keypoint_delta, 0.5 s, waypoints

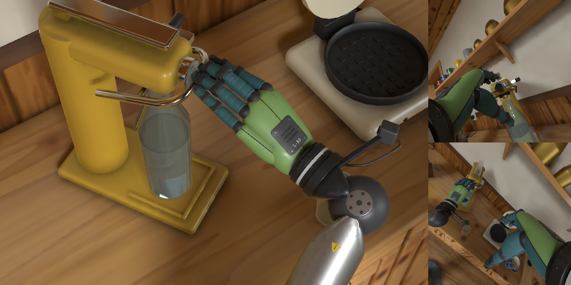R 323 536 537, 0 100 0, -70 0 71, 96, tips 15 -12 123, 21 106 124, 4 106 125, -13 107 122, -28 104 102. L 17 731 585, -60 46 66, 42 88 -22, 96, tips 15 13 123, 21 -106 124, 4 -107 126, -13 -107 121, -28 -105 102. Camera 1042, -1 82 57, 100 1 0

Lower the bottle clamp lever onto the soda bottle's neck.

L508540497499501498500500499t500500500i500501501m500500500r500500500l500500501
